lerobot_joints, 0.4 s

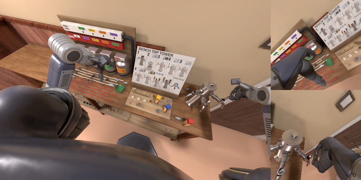R joints 75 59 -70 99 36 -77 33, 521 -418 1042, 7 -5 -100, 92 -38 9, 0, tips 18 36 106, 19 54 108, 7 45 63, -10 42 56, -22 42 51. L joints 74 58 -50 130 60 -108 27, 381 295 1131, 0 0 -100, -100 0 0, 96, tips 15 12 123, 21 -106 124, 4 -106 125, -13 -107 122, -28 -104 102. Torso joints 661. Base. Camera 98 23 1508, 50 18 -85, 33 -94 0
{"right_j1.pos": 74.5, "right_j2.pos": 58.8, "right_j3.pos": -70.1, "right_j4.pos": 99.2, "right_j5.pos": 35.8, "right_j6.pos": -77.0, "right_j7.pos": 33.5, "right_grip.pos": 0, "right_thumb_x.pos": 17.7, "right_thumb_y.pos": 35.9, "right_thumb_z.pos": 105.9, "right_index_x.pos": 19.5, "right_index_y.pos": 53.6, "right_index_z.pos": 108.1, "right_middle_x.pos": 6.8, "right_middle_y.pos": 44.5, "right_middle_z.pos": 62.7, "right_ring_x.pos": -9.7, "right_ring_y.pos": 42.3, "right_ring_z.pos": 56.2, "right_little_x.pos": -22.0, "right_little_y.pos": 42.0, "right_little_z.pos": 50.9, "left_j1.pos": 74.3, "left_j2.pos": 57.7, "left_j3.pos": -50.0, "left_j4.pos": 129.6, "left_j5.pos": 59.9, "left_j6.pos": -108.0, "left_j7.pos": 26.5, "left_grip.pos": 100, "left_thumb_x.pos": 15.0, "left_thumb_y.pos": 12.0, "left_thumb_z.pos": 123.1, "left_index_x.pos": 21.1, "left_index_y.pos": -105.7, "left_index_z.pos": 124.2, "left_middle_x.pos": 4.0, "left_middle_y.pos": -106.2, "left_middle_z.pos": 125.3, "left_ring_x.pos": -12.5, "left_ring_y.pos": -106.9, "left_ring_z.pos": 121.5, "left_little_x.pos": -28.1, "left_little_y.pos": -104.4, "left_little_z.pos": 102.2, "t1.pos": 660.5, "forward.pos": 0.0, "left.pos": 0.0, "turn_left.pos": 0.0}

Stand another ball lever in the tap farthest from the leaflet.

{"right_j1.pos": 75.1, "right_j2.pos": 56.9, "right_j3.pos": -71.4, "right_j4.pos": 98.8, "right_j5.pos": 34.2, "right_j6.pos": -75.5, "right_j7.pos": 33.2, "right_grip.pos": 0, "right_thumb_x.pos": 18.6, "right_thumb_y.pos": 41.9, "right_thumb_z.pos": 102.9, "right_index_x.pos": 20.4, "right_index_y.pos": 47.2, "right_index_z.pos": 104.3, "right_middle_x.pos": 6.8, "right_middle_y.pos": 44.6, "right_middle_z.pos": 62.8, "right_ring_x.pos": -9.8, "right_ring_y.pos": 42.5, "right_ring_z.pos": 56.2, "right_little_x.pos": -21.5, "right_little_y.pos": 41.7, "right_little_z.pos": 51.1, "left_j1.pos": 74.3, "left_j2.pos": 57.7, "left_j3.pos": -50.0, "left_j4.pos": 129.6, "left_j5.pos": 59.9, "left_j6.pos": -108.0, "left_j7.pos": 26.5, "left_grip.pos": 100, "left_thumb_x.pos": 15.0, "left_thumb_y.pos": 12.0, "left_thumb_z.pos": 123.1, "left_index_x.pos": 21.1, "left_index_y.pos": -105.7, "left_index_z.pos": 124.2, "left_middle_x.pos": 4.0, "left_middle_y.pos": -106.2, "left_middle_z.pos": 125.3, "left_ring_x.pos": -12.5, "left_ring_y.pos": -106.9, "left_ring_z.pos": 121.5, "left_little_x.pos": -28.1, "left_little_y.pos": -104.4, "left_little_z.pos": 102.2, "t1.pos": 660.5, "forward.pos": 0.0, "left.pos": 0.2, "turn_left.pos": 0.0}
